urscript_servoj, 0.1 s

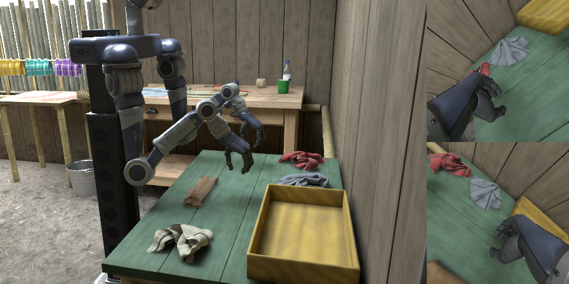R joints 36 19 -51 116 11 -94 18, 443 -130 104, -8 6 -100, 99 11 -7, 28, tips 15 25 124, 21 69 125, 4 69 125, -13 69 121, -27 71 109. L joints -3 13 -4 116 4 -96 3, 443 140 103, -8 -6 -100, -99 11 7, 28, tips 15 -25 124, 21 -68 125, 4 -68 125, -13 -69 122, -28 -71 109. Torso joints 570. Base. Camera 684 -1299 580, -26 92 -30, 96 26 -2
servoj([0.6240, 0.3338, -0.8941, 2.0219, 0.2003, -1.6400, 0.3104]) # right
rq_move(180) # right
set_thumb([0.015, 0.025, 0.124]) # right
set_index([0.021, 0.069, 0.125]) # right
set_middle([0.004, 0.069, 0.125]) # right
set_ring([-0.013, 0.069, 0.121]) # right
set_little([-0.027, 0.071, 0.109]) # right
servoj([-0.0470, 0.2235, -0.0710, 2.0226, 0.0639, -1.6698, 0.0602]) # left
rq_move(181) # left
set_thumb([0.015, -0.025, 0.124]) # left
set_index([0.021, -0.068, 0.125]) # left
set_middle([0.004, -0.068, 0.125]) # left
set_ring([-0.013, -0.069, 0.122]) # left
set_little([-0.028, -0.071, 0.109]) # left
set_torso([0.570])
set_base([0.000, 0.000, 0.0000])

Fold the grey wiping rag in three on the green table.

servoj([0.6150, 0.3433, -0.8922, 2.0105, 0.2035, -1.6353, 0.3183]) # right
rq_move(184) # right
set_thumb([0.015, 0.028, 0.124]) # right
set_ring([-0.013, 0.067, 0.121]) # right
set_little([-0.027, 0.069, 0.109]) # right
servoj([-0.0472, 0.2238, -0.0712, 2.0217, 0.0635, -1.6695, 0.0603]) # left
rq_move(182) # left
set_thumb([0.015, -0.026, 0.125]) # left
set_base([0.000, 0.000, 0.0001])
